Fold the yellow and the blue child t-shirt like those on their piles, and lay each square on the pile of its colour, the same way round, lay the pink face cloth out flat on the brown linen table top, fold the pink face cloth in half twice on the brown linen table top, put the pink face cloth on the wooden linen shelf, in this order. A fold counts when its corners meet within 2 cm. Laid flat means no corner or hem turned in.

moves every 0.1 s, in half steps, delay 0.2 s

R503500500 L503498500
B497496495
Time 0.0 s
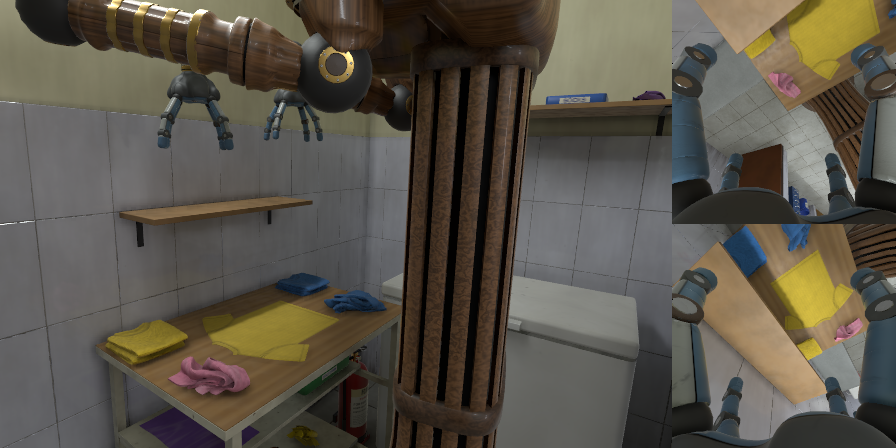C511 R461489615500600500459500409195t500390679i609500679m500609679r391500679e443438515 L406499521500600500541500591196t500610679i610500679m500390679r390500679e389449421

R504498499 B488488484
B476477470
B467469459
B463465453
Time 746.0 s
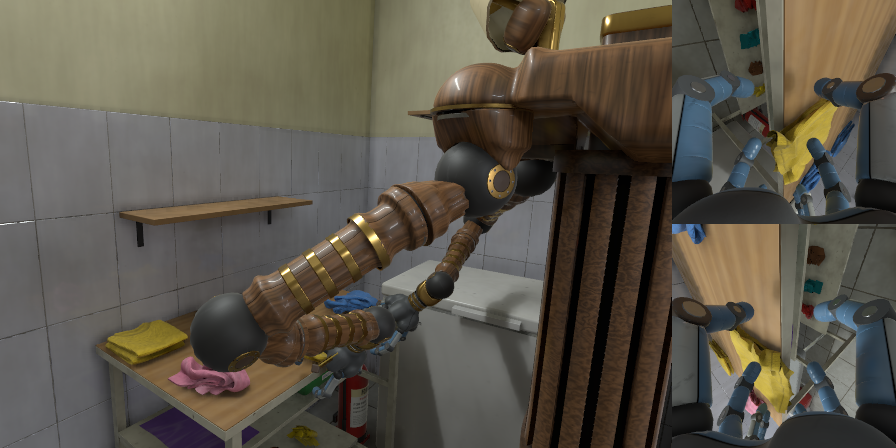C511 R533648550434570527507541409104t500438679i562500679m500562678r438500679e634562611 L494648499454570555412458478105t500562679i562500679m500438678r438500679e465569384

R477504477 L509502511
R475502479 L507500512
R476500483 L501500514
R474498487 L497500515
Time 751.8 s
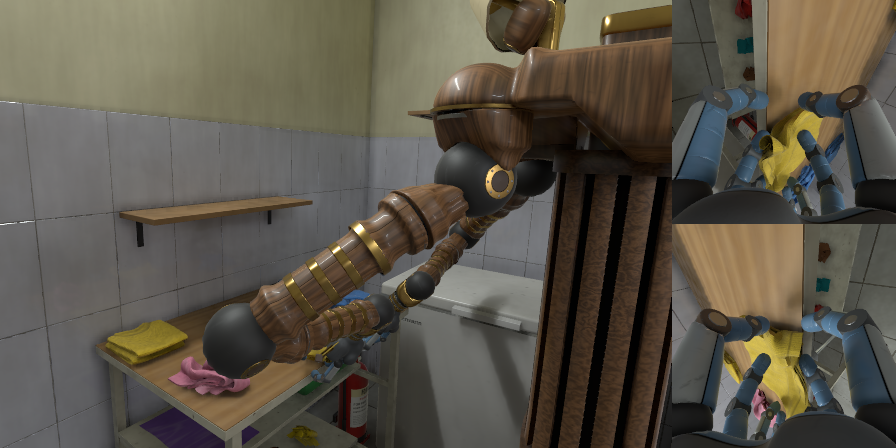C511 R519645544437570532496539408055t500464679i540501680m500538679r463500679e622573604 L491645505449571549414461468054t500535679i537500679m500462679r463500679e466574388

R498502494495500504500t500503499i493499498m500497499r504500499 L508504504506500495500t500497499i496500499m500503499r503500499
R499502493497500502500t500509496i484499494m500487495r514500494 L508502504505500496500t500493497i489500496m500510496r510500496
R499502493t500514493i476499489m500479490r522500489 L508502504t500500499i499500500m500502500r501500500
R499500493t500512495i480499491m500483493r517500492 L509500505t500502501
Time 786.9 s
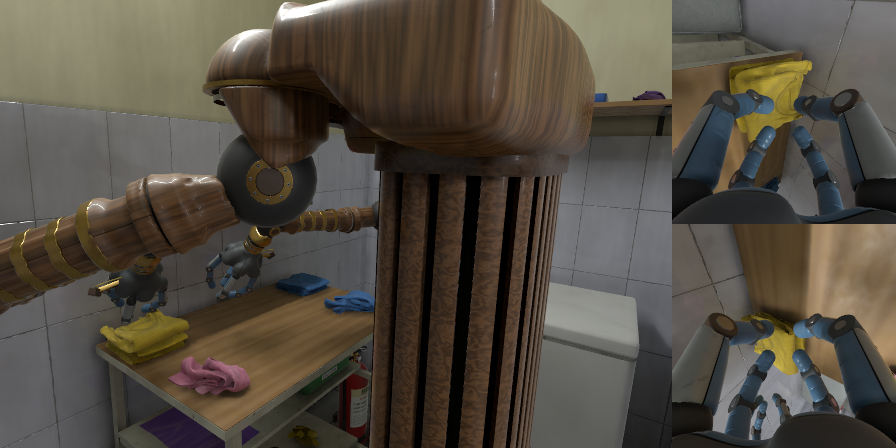C511 R418609546444579524505532405041t500469679i530500679m500530679r469500679e549552582 L367607503457576549410466473042t500531679i530500678m500469679r469500679e374551367

R549494523500496497500 L522484480497504502500
R542496521500496497500 L520486484497504502500
R535498518500496497500 L516490485
R520498512500498497500 L510494490498502501500
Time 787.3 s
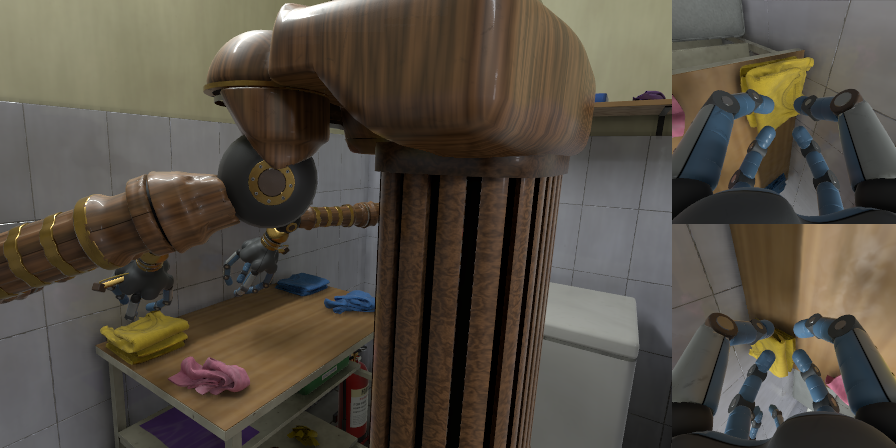C511 R429608551445580523509532406041t500469679i530500679m500530679r469500679e562548582 L372603499456576549410463477042t500531679i530500678m500469679r469500679e373548365

hold
hold
hold
hold
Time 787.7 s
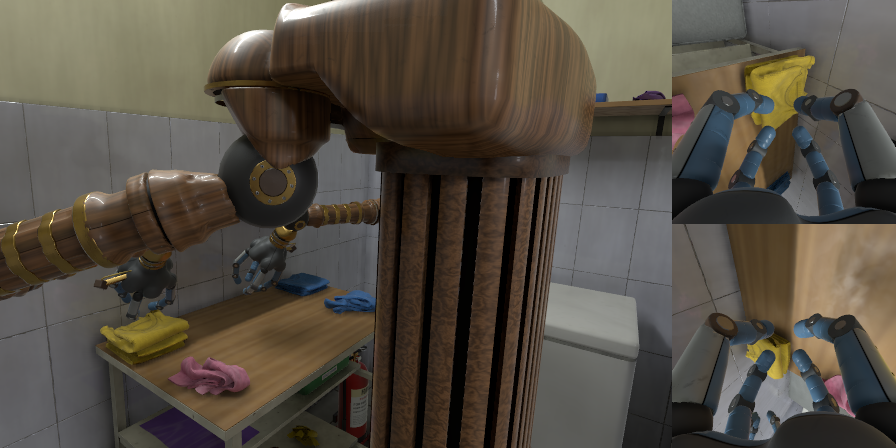C511 R433608553446581522511533406041t500469679i530500679m500530679r469500679e565546583 L374603497456576548410462478042t500531679i530500678m500469679r469500679e373548364

L503498498
R485500494 L497502502
R457504491 L486508511
R429510487 L474516518500500497500
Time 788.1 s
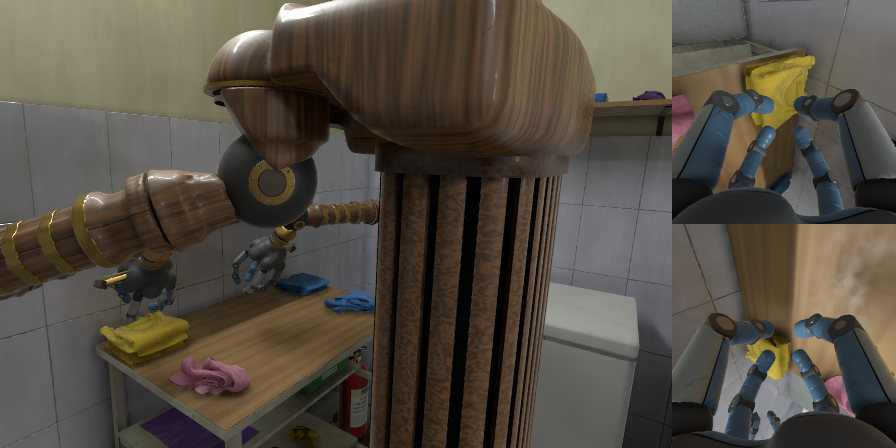C511 R432608553446581522511533406041t500469679i530500679m500530679r469500679e564546583 L374603498456576548410462478042t500531679i530500678m500469679r469500679e373548364

R414514484499500498500 L469520522499500496500
R407514482 L467522523499500496500
R405512480498498501500 L467522523499500496500
R405514480 L469522525499502496500
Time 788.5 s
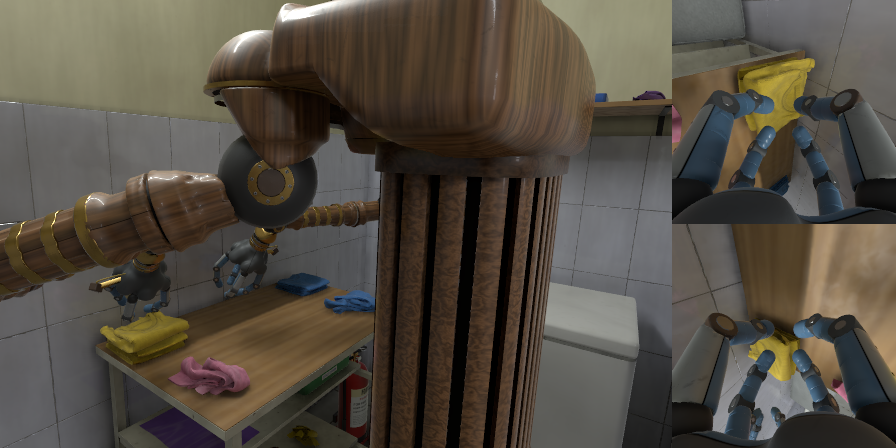C511 R413611550447582521511531406041t500469679i530500679m500530679r469500679e544549583 L367608503458578547409464479042t500531679i530500678m500469679r469500679e373549368

R404518482 L469524525
R408520484498500501500 L469526525499500496500
R414520484 L469528525499500496500
R423522487 L472528522499502496500
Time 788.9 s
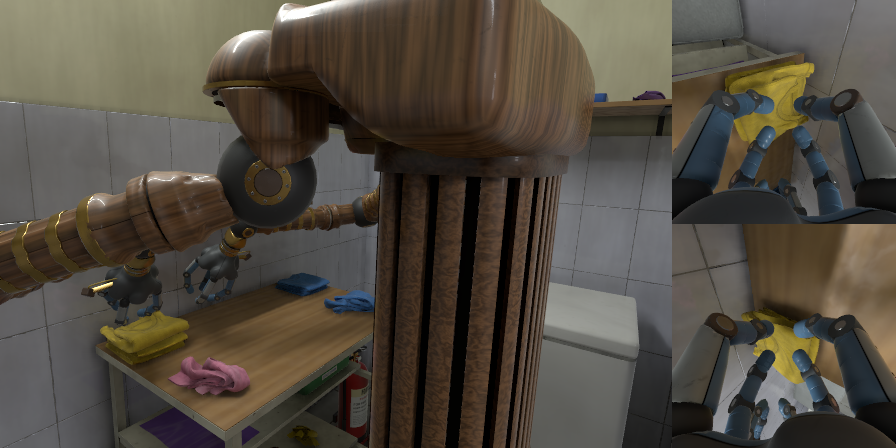C511 R392615547447583519512530405041t500469679i530500679m500530679r469500679e523551579 L360614509462580547408467480042t500531679i530500678m500469679r469500679e373550373

R436524490498498501500 L478530517499502496500
R448524493e453506479 L481528515499502496500
R463524496e466506483 L487528513498500497500
R476524499500500503500 L489528509498500497500
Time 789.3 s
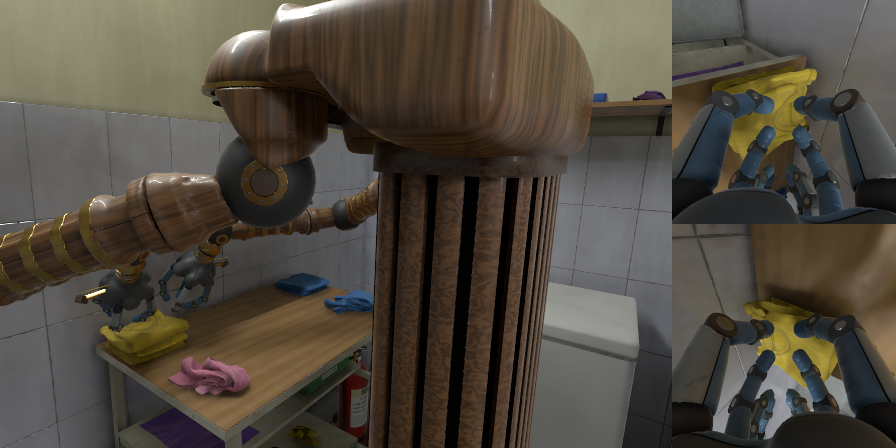C511 R377621544447583518513529405041t500469679i530500679m500530679r469500679e510553573 L354621513465582546406471481042t500531679i530500678m500469679r469500679e373551377

R484524500 L493528508
R491524502 L495526507
R494526499 L497526505
R494524499 L498522504
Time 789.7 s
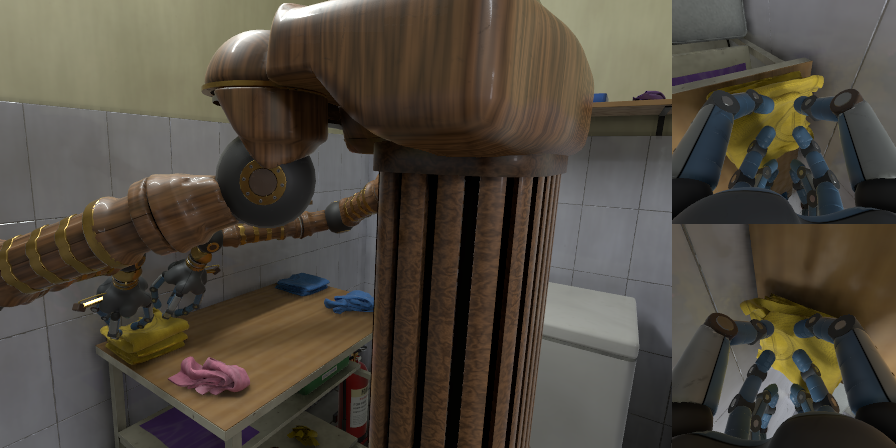C511 R372627544447583517513528405041t500469679i530500679m500530679r469500679e506555571 L352627515467583545406472482042t500531679i530500678m500469679r469500679e374553380

R496522498 L500520503e503508510
R498518501 L500518500e502506509
R500516500 L500516500e503508508
R502512499m500501500 L501512502e503506508
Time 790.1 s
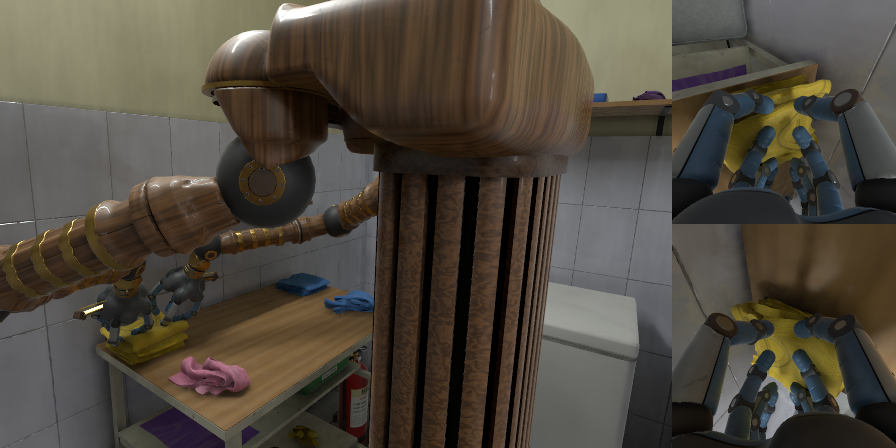C511 R371632544446583517513528405041t500469679i530500679m500530679r469500679e505558569 L351632516467583545406472482042t500531679i530500678m500470679r469500679e375555381

hold
Rm501502500
Ri503501501 Lm501499500
Ri503501502m502503501 Li501500501
L502500499m501498500
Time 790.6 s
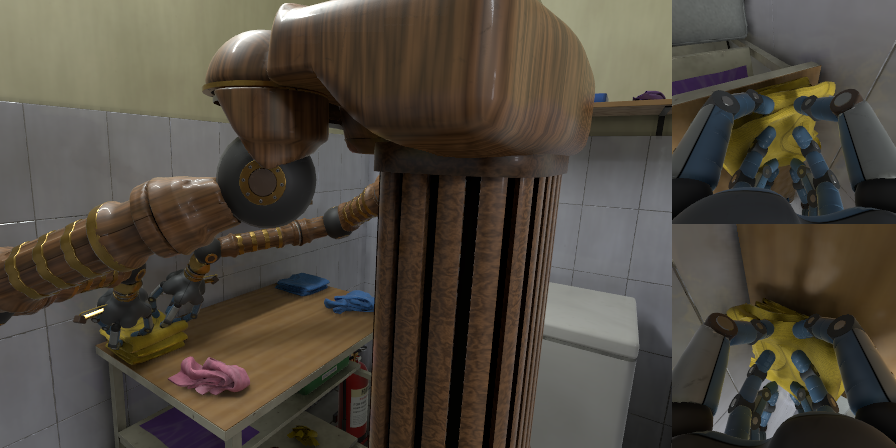C511 R371634544446582518513529405041t500469679i529500678m499530678r469500679e505559569 L351634516467583545406472482041t500531679i530500679m500470678r469500679e375556382

R501504502i504501502m502503501 L502502499
Ri504501502 L500504500
L500504500m501498501
Ri505501502m503503501 L502502499
R504504499 L505502496
R509504495i506501503 L509502495
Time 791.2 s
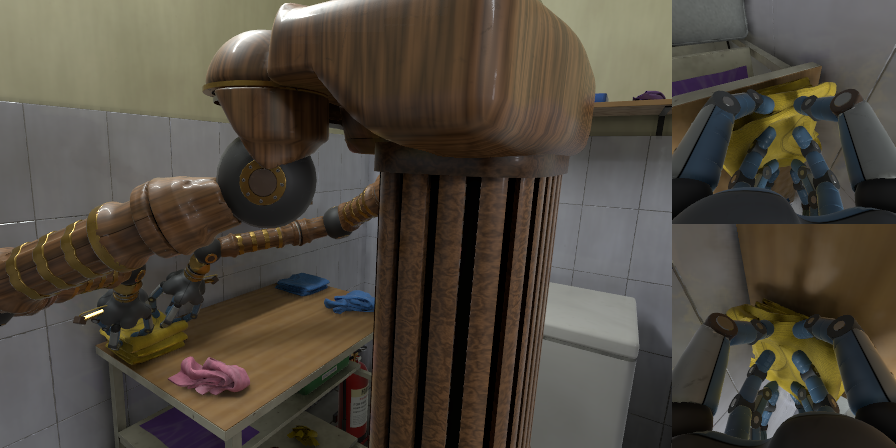C511 R371634544446582518513529405042t500469679i529500678m499530678r469500679e505559569 L351635516467583545406472482041t500531679i530500679m499470678r469500679e375556382

R511504491m503503502 L511502494m502497502
R513504490499500498500i507501503 L512500493i502499501m503496502
R514504492i508503503 L513500490
R512504493 L511500491m504495502
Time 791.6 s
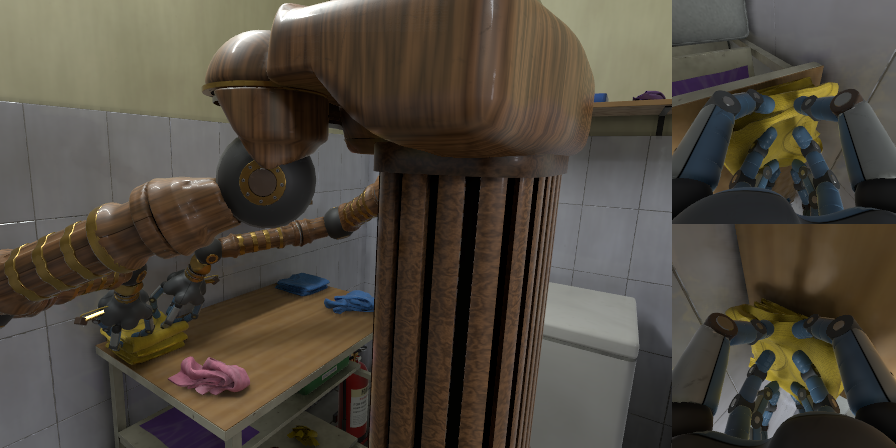C511 R372634544446582518513529405042t500469679i528498678m500531679r469500679e506559569 L352635516467583545406472482040t500531679i530501679m498471678r469500679e376557381

Ri508504503 Lm504494502
Ri509504503
Ri509505503 Li501499500m504494503
hold
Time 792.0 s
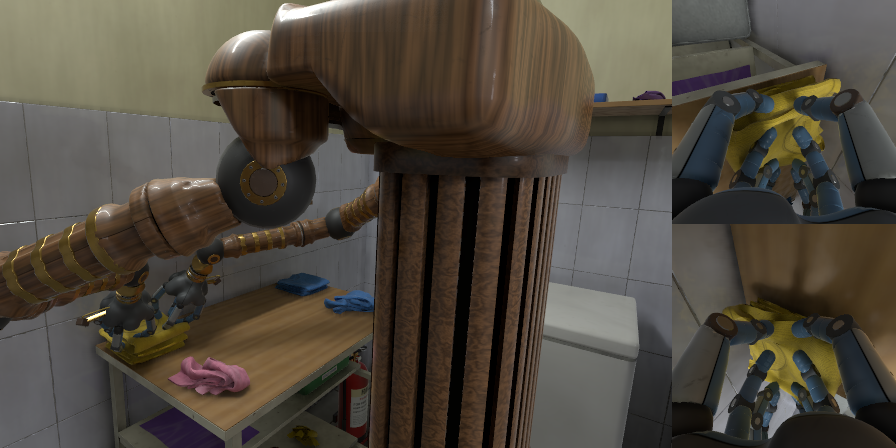C511 R373634543446583517513528405042t500469679i529498678m500531679r469500679e507560569 L353635515467583545406472482041t500531679i531500679m499471678r469500679e376557380

R503502495i510505503 L502494499500502503500m505494503
Ri510506503 L503484500498506504500i501499500m505493502
R502502496m502502500 L504480502497508502500
L503482508495508504500i499500500
R503502495498500501500i509506503 L504488512498506504500
Ri509506503 L504494515m498502499
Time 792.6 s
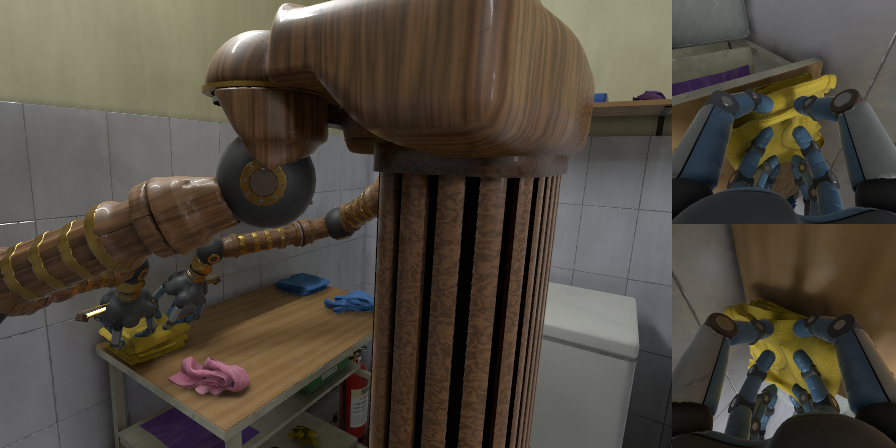C511 R373634543447583517513528405042t500469679i530499679m501531679r469500679e507559569 L354632515467583546406470486046t500531679i532499679m503465680r469500679e374554381

L503500513m497504499
L502506509m497505499
L500510503
Rm500501501 L498514501m499502499
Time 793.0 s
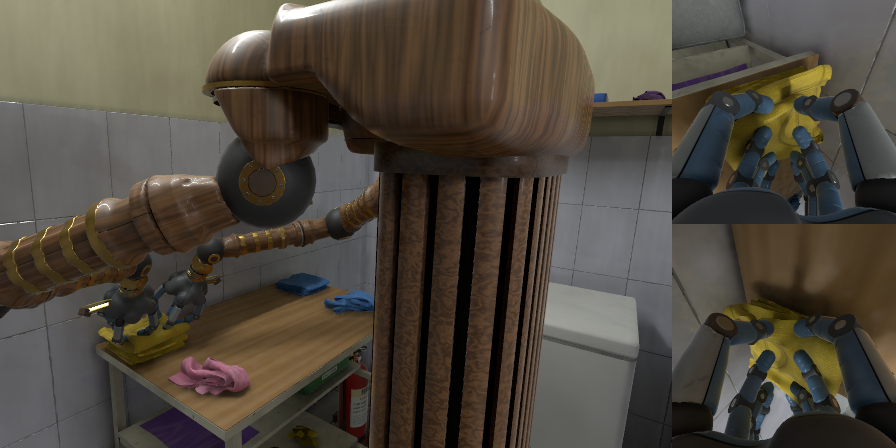C511 R373633543446582517513528405043t500469679i531500679m501531679r469500679e507560569 L354631518467582546406468488045t500531679i531500679m501467680r469500679e374554383

Ri509506503 L498512501
L500506500
R503504498
Rm500501500
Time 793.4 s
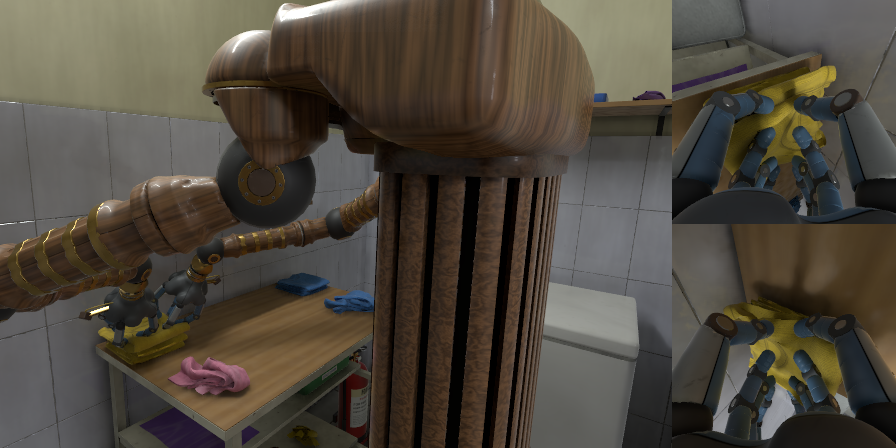C511 R373633543446582517513528405043t500469679i531500679m501531679r469500679e507560569 L354634519467582546406468488042t500531679i530500679m500470678r469500679e375555384

Li502501500
R500504497m499501500 L500500500
R497504500 L497500502
R496504501 L494500505m501499501
R492504503 L492500506i502500501
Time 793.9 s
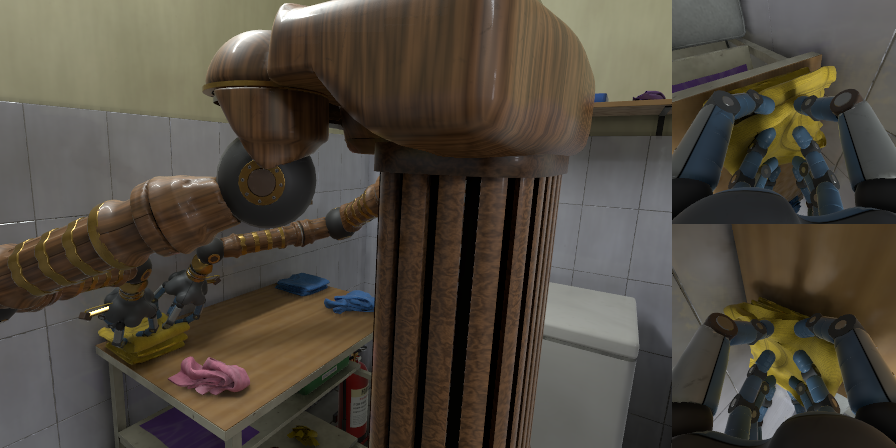C511 R373633543446583517513528405043t500469679i531501679m500531679r469500679e507559569 L353634519467582546406468488042t500531679i530500678m500470678r469500679e375555384

R489504506i508504503m500500501 L491500507i502500501
R488506507i507503503m500499500 L486500508498500501500
R486506508i506501503 L486500508m500499500
R485506510i506500503 L489502509
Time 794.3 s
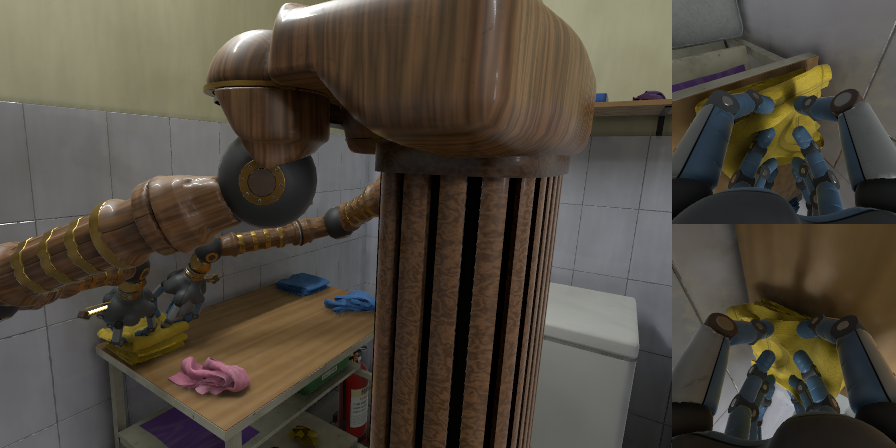C511 R371633544447583517513528405043t500469679i532504679m500532680r469500679e505559569 L351634520467583545406468488042t500531679i530500678m500469679r469500679e375554386

R486506508i506499504 L489502509i502500501
R488506507i507497504 L489500509
R489506509 L491500507
R491506507i507497503 L492500506i503501502
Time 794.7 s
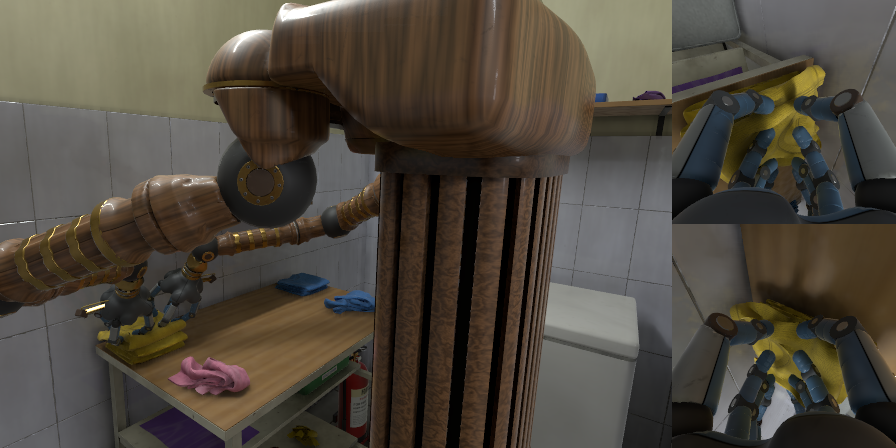C511 R368633546447583517513527405042t500469679i531503679m500531679r469500679e503558568 L348634522467583545406468488043t500531679i530500678m500469679r469500679e375554389

R494506505i507497503m500499500 L495500504
hold
Ri506498503
Lm500501500
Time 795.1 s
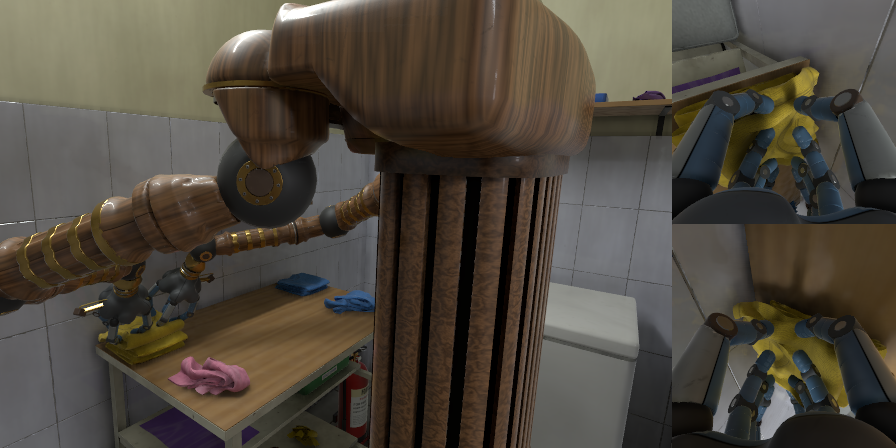C511 R367634547447583517513528405041t500469679i531500680m500530679r469500679e502558568 L347634523466583545406468488043t500531679i531500679m500469679r469500679e375553389

Ri506498502
hold
Rm500501500
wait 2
Ri506500502 Lm500499500
Rm500501500 Li503501501
Ri505500502
hold
Ri505500502
Rm500501501
L502502499
R503504500i505501502 L502504499
R506504498 L504506499
R506504498503498500500 L506506498502500499500
R506504495 L506506495
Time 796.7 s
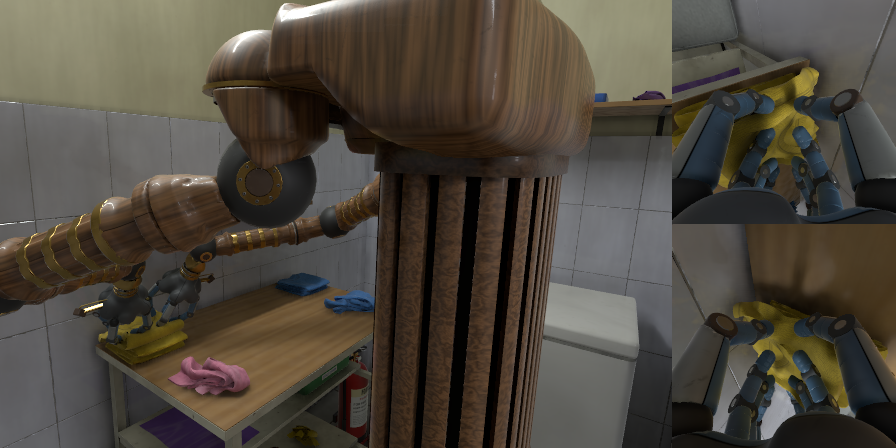C511 R367634547446583517513528405042t500469679i531500679m500531679r469500679e503558568 L347634523466583545406468488042t500531679i530500678m500469679r469500679e375554389

R508504494500500500500 L506504495i505499502m500499501
R509504493i505501501 L509504495
R509504493m502502501 L509504495i507498503
R511504494i505503502 L511502494i507497503m501498501
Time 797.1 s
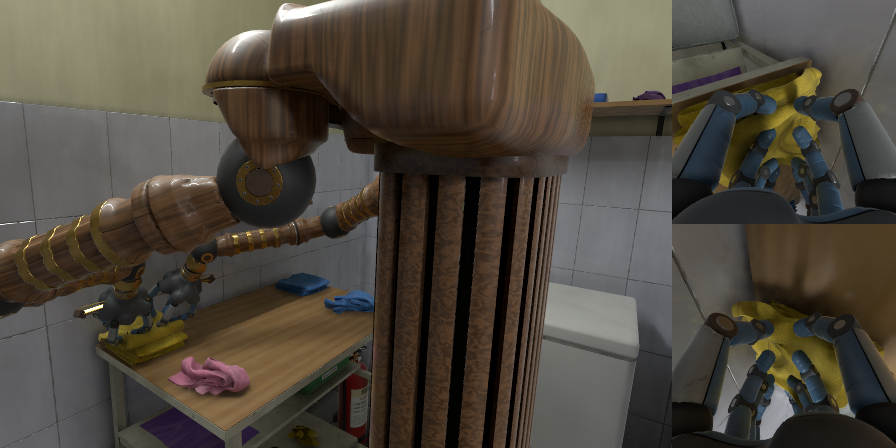C511 R368634546446582517513529405041t500469679i531498679m499530679r469500679e504559568 L348635523467583545406469488041t500531679i528502678m499470678r469500679e375554388

R511502494 L512502493m502497501
R509502493m503503501 L512504493i508496503
R509502493i506504502 L512504493i508495503
R509502493 L512504493m502497501
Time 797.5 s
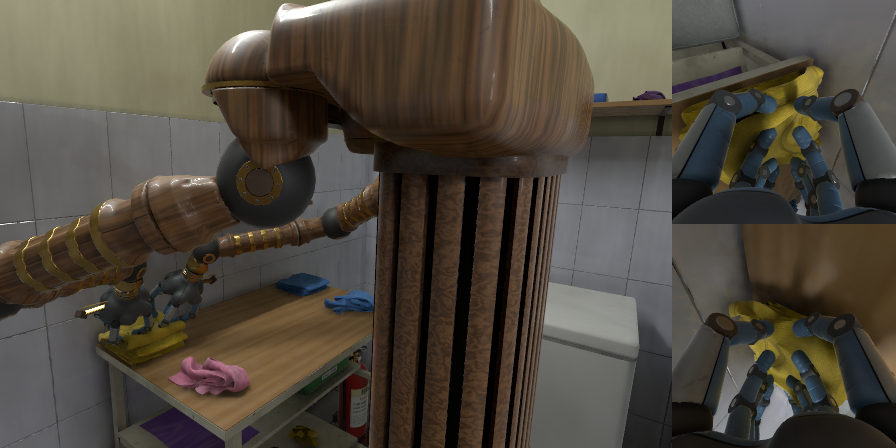C511 R369634545446582517513529405041t500469679i530498679m499530679r469500679e505559568 L349635522467582546406468488041t500531679i529503678m499471679r469500679e375555387

R508502494m502504501 L511504494i508494503
R508504494i506504502e497496500 L509504493m503496501
R509504495m502504501 L509504493i509494503
Ri506505502 Li509494503
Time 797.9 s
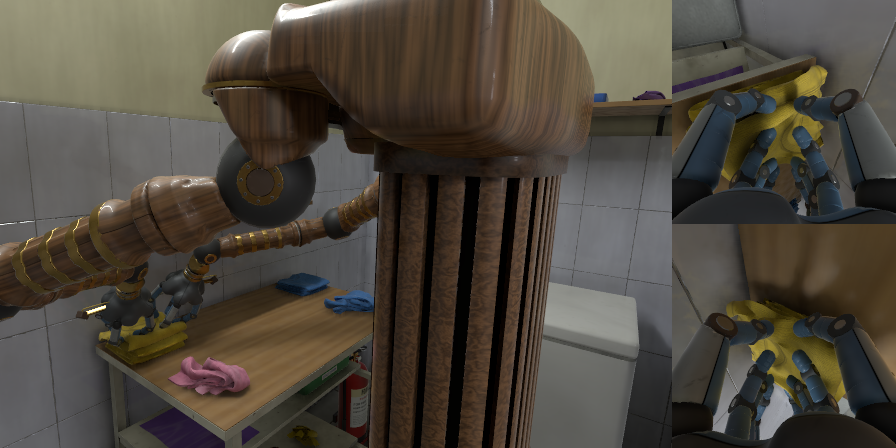C511 R370634544446582517513529405041t500469679i531499679m500530679r469500679e505559569 L350634521467582546406468488041t500531679i529502678m499470679r469500679e375555386

hold
Li509494503
hold
Li510494503
Ri506504503
hold
Lm503497501
Li510494503
Ri507504502
Li510494504m503497502
hold
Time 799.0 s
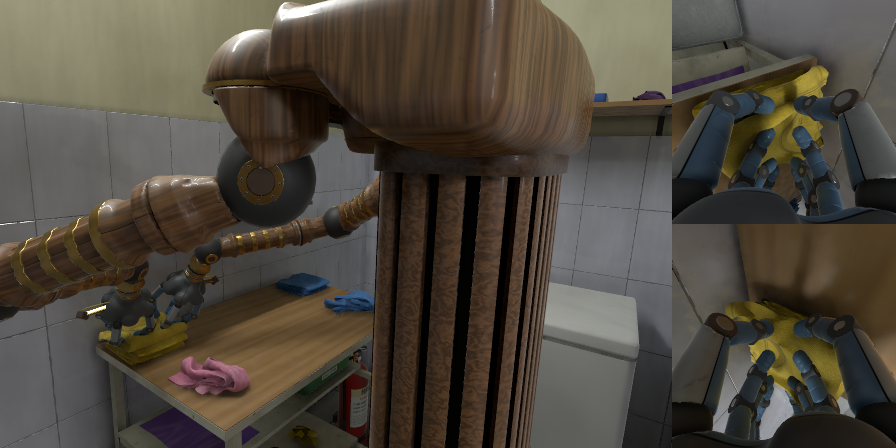C511 R371634544446582517513529405042t500469679i530500679m500531679r469500679e505558569 L351634520467582546406468488042t500531679i530500679m500469679r469500679e375555386

Rm503502502
Ri507504503 Li511494503
Lm502498501
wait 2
Ri507504502 Li510495504
Rm502503500 Lm502497500
R506504495 L509508495
R508504494
R508504494 L511508494i511495504
R508504491 L513508494
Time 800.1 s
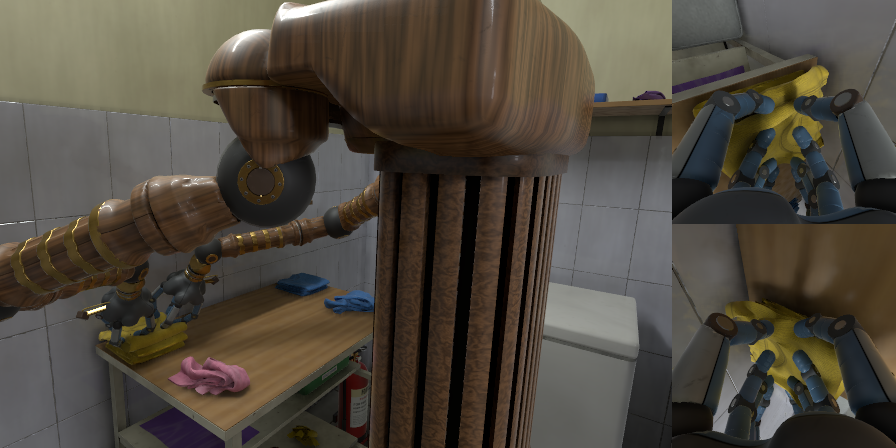C511 R371634544446582517513529405042t500469679i531500679m500531679r469500679e506559569 L351634520466582546406468488042t500531679i530500679m500469679r469500679e375555385

R508504491 L515508493
R511506491 L514508492i512494504
R511506491i508504502 L512508493
R509506493i508504503 L512508493i512493504
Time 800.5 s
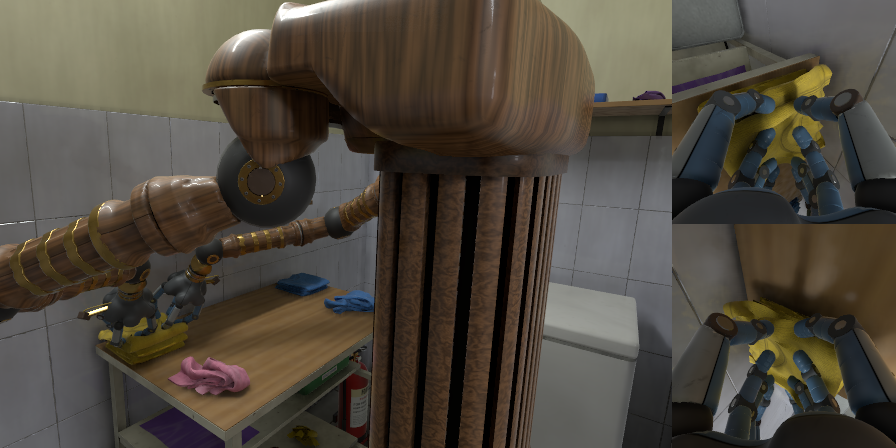C511 R372634543446582517513529405042t500469679i530500679m500531679r469500679e507559569 L353634519466582546406468488042t500531679i530501679m500469678r469500679e375555385

R509506493499502498500 L512508493
R509506493 L512508493m502497502
R509506493 L512508493i513493504
L511508494
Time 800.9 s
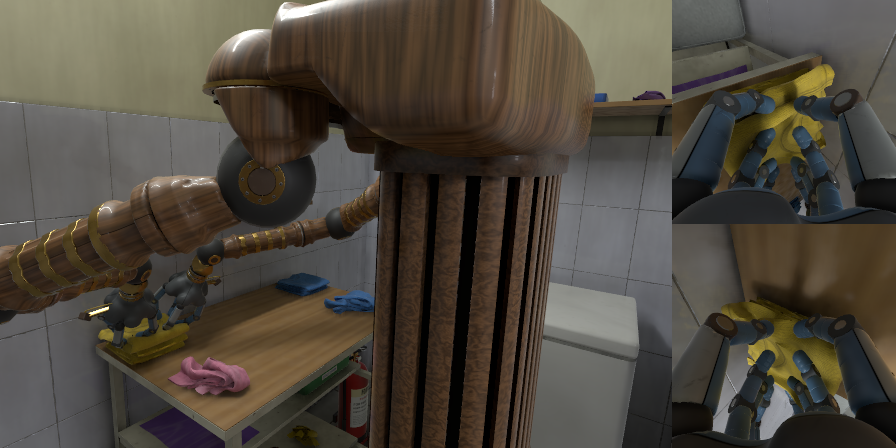C511 R374634542446582518513528405042t500469679i530500678m500531678r469500679e507560569 L354634518466582546406468488042t500531679i530501679m500469678r469500679e375556384

R506504495m502503502 Li513492504
hold
Ri509505504
hold
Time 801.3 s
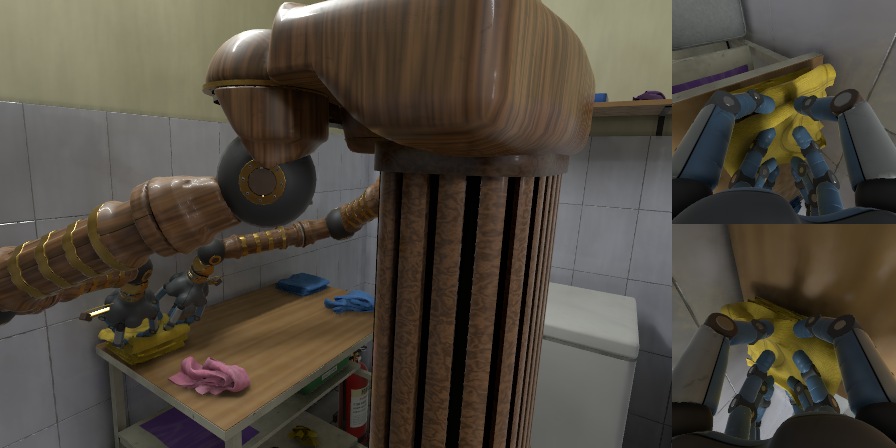C511 R374634542446582517513528405042t500469679i530500679m500530679r469500679e507560569 L354634518466582546406468488041t500531679i530501679m500470679r469500679e375556383

Ri510505503 Li514492504m503496501
R506506495 L509510495
R508506494 L511510494i514491504
R509506493 L512508493
R509506493 L512508493m503495502
R511506491 L514510492i515491504e500500503
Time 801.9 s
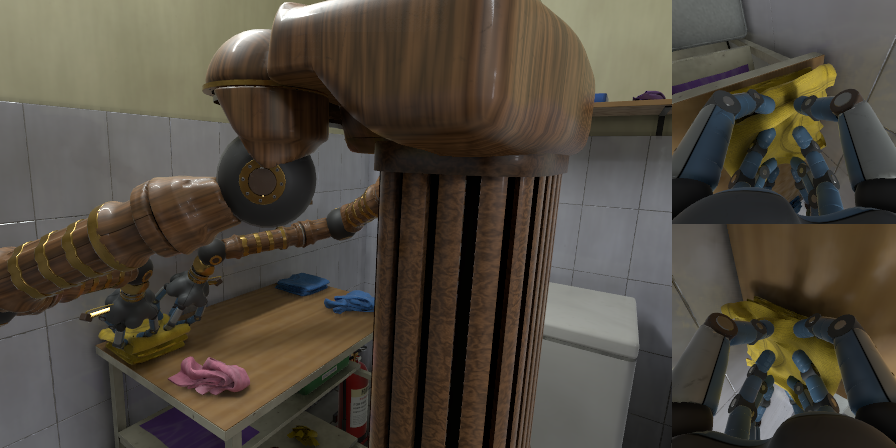C511 R375634541446582518513528405042t500469679i530500678m500530679r469500679e508560569 L355634517466582546406468488042t500531679i530500679m500470679r469500679e375556383

R511506491i510505504 L515510493e500500503
R513508490 L515510493
R513508490i511505504 L517510492
R514508492 L515510490
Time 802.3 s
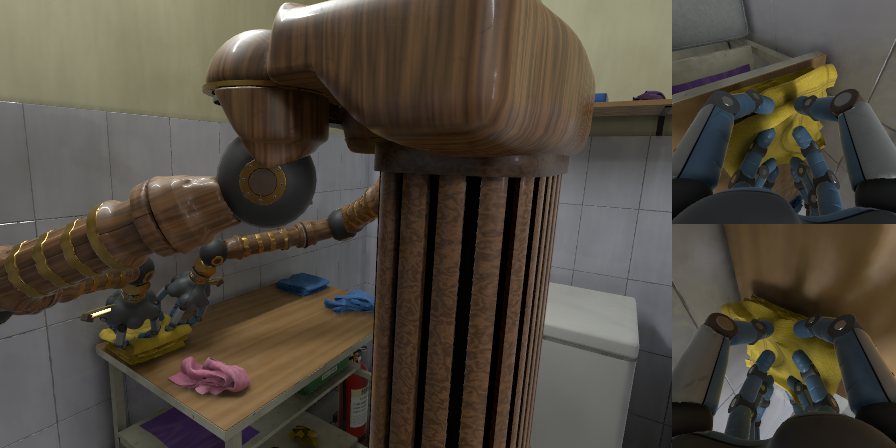C511 R377634540446582518513529405042t500469679i530499678m500530679r469500679e509561569 L356634516466582546406468488042t500531679i530500678m500469679r469500679e375556382

R513508490m503504501 L515512490
R513508490499500498500i512506504 L515512490i515492505
R513508490m503505501 L517510492
R511508491 L515512493i516492505
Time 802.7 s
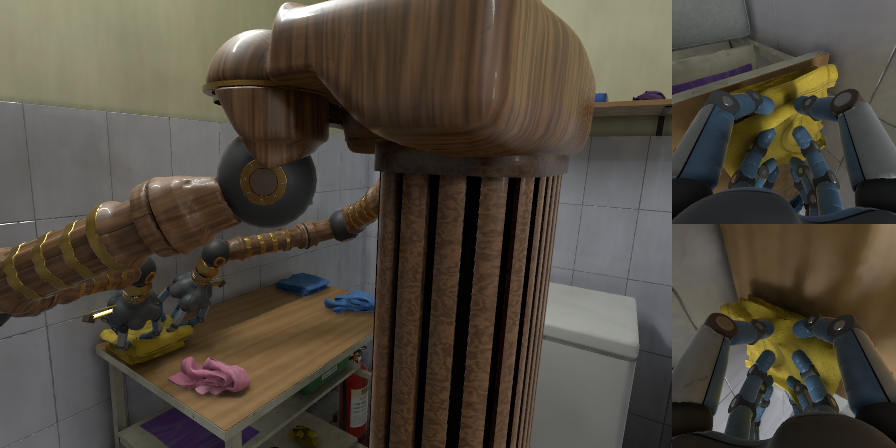C511 R378634539446582518513529405041t500469679i529499678m499530679r469500679e510561570 L358634515466582546406468488042t500531679i530500678m500470679r469500679e375556381

R511508491i513507504 L512512493
R509508493m504505501 L512512493
R509508493 L512512493i516491505m503495502
hold
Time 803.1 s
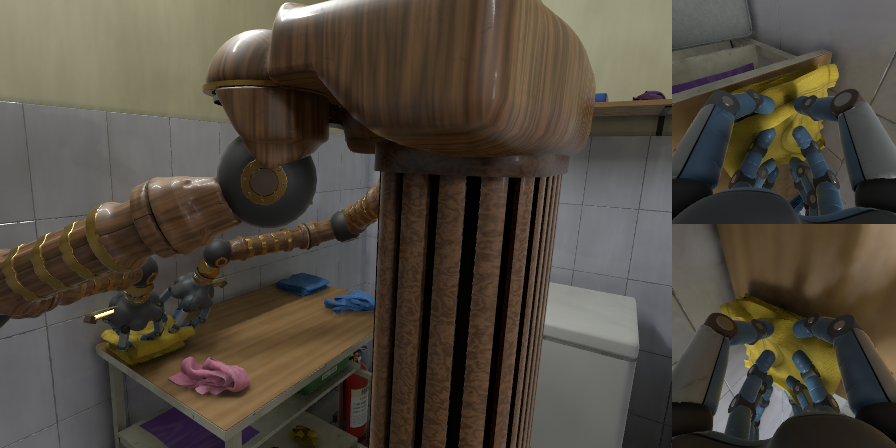C511 R380634538446583517513528405042t500469679i531500679m500531678r469500679e511562570 L359635514466582546406468488042t500531679i530500678m500470679r469500679e375556380

Rm502505502 L504510499499500498500
Ri505505502m502504503
Ri503504502
Ri502504501 Li512492504m504496501
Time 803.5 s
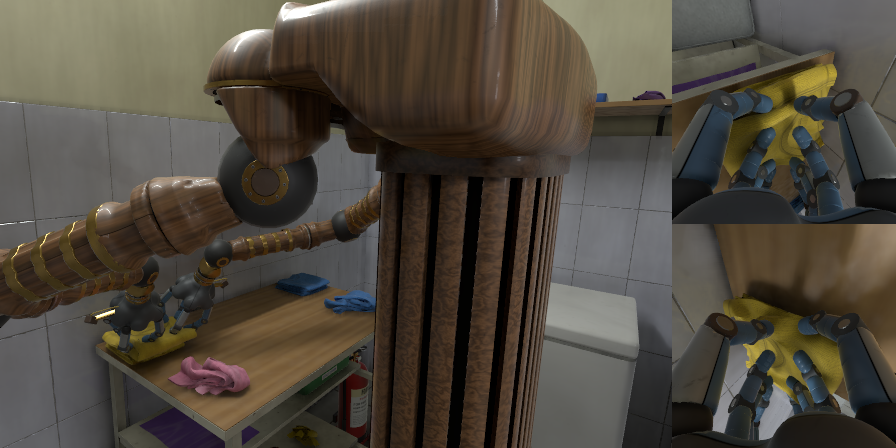C511 R381634537447583517513528405042t500469679i537501681m501531678r469500679e511562570 L360634514467583545406468488043t500531679i533499679m500469679r469500679e375556380

R500504497i501504501 L504510499i512493504
R500500497i500504500 L504506499i511493504
R500494497i499504500m502505502 L504500499
R500490497i498503499 L504496499
R500486497m501504502 L506492498502500499500i509494503
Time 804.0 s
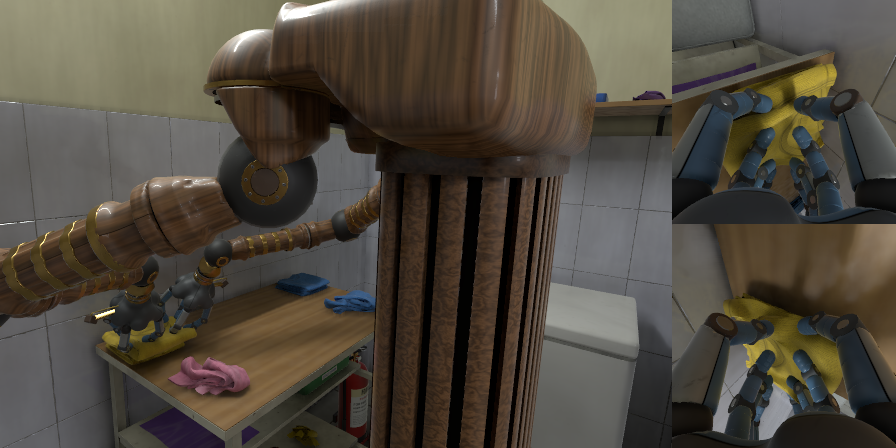C511 R381634537447583517513528405042t500469679i536502681m501531679r469500679e511561570 L360634514467583545406469488043t500531679i533499680m501468679r469500679e375556380

R503482498i497500499m500503501 L506488498i507496503m501499501
R502480499i497498499m499501501 L505486496i504498501
R500482503i497497499m498498499 L503486498i501500500m498502499
R497486505i497497499m498497498 L500486500i496502498m497503499
